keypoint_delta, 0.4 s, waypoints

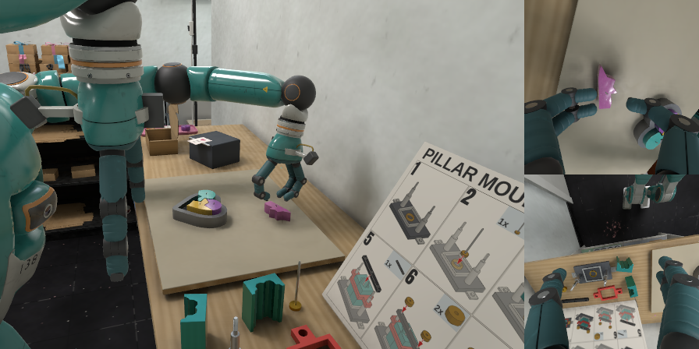R -134 207 359, 0 100 0, -24 0 97, 126, tips 0 -75 146, 12 74 147, -12 74 147. L 45 377 773, -16 98 -14, -75 -21 -63, 37, tips 0 27 130, 12 -26 130, -12 -26 131. Base. Camera 437, 2 38 92, 100 -5 0

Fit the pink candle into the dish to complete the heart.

R500500500 L502525499497500500504501506t500500500i500501500m500500500 B500500500
